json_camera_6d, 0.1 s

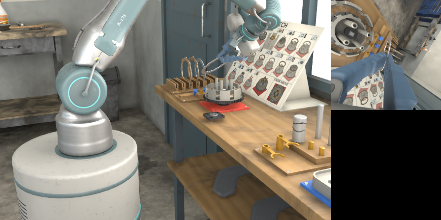R 195 -180 1437, -46 44 77, -43 -87 24, 0. Base. Camera 437, -3 -95 -31
{"arm": {"position": [0.195, -0.180, 1.437], "rotation": [-0.777, 0.224, -0.588, -0.432, -0.869, 0.240], "gripper": 0.000}, "base": [0.000, 0.000, 0.000]}

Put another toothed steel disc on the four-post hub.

{"arm": {"position": [0.202, -0.165, 1.404], "rotation": [-0.875, 0.173, -0.452, -0.261, -0.955, 0.141], "gripper": 0.000}, "base": [0.000, 0.000, 0.000]}
